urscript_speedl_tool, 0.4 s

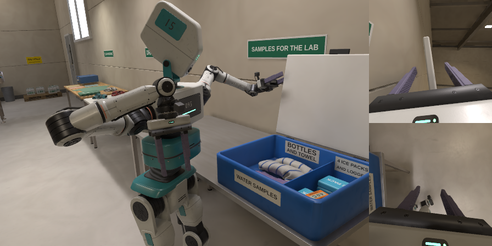R -52 375 768, 8 98 -19, -93 0 -37, 69. L 556 198 1495, 53 -42 -73, -84 -17 -51, 94. Base. Camera 687, -2 28 96, 100 7 0

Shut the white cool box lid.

speedl(in_tool([0.000, 0.000, 0.000, 0.00, 0.00, 0.00]), a=5) # right
rq_move(117) # right
speedl(in_tool([-0.007, -0.001, 0.018, 0.00, -0.01, -0.01]), a=5) # left
rq_move(81) # left
set_base([0.000, 0.000, 0.000])
